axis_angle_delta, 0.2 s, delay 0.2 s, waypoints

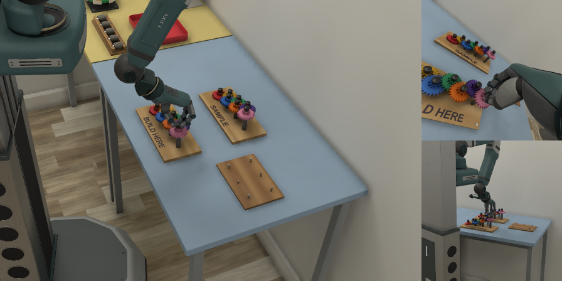R 380 28 102, 6 0 -100, 100 5 6, 6, tips 15 37 123, 24 56 125, 6 59 124. Base. Camera 280 -1133 1096, 12 73 -67, 99 -12 6

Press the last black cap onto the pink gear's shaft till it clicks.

position: 0.0 0.0 -0.8; rotation: -0.68 0.39 -0.62 0.2; gripper: 0.0; thumb: 0.1 1.4 -0.5; index: -0.2 -0.7 -0.3; middle: 0.0 -0.8 -0.3
base: 0.0 0.0 0.0
